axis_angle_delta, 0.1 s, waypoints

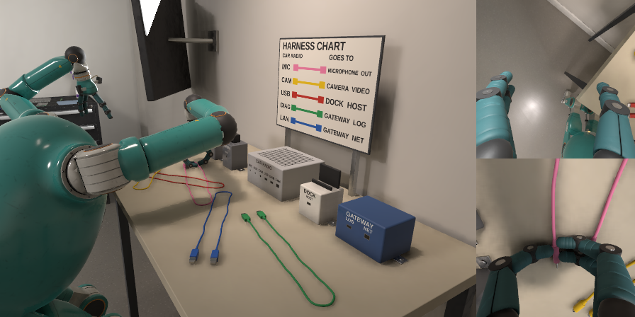R 532 2 -3, 0 -1 -100, -95 30 0, 4, tips 0 -11 127, 12 9 129, -12 11 129. L 339 419 165, 24 9 -97, 33 -94 0, 126, tips 0 75 145, 12 -74 147, -12 -74 147. Base. Camera -184 -991 432, 65 69 -31, 73 -68 0

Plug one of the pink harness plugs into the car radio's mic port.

right position: 0.1 0.1 0.4; rotation: 0.06 0.94 0.33 0.2; gripper: 0.1; thumb: 0.0 0.7 -0.3; index: 0.0 -0.6 -0.2; middle: 0.0 -0.6 -0.2
left position: 0.1 0.0 0.0
base: 0.0 0.0 0.1
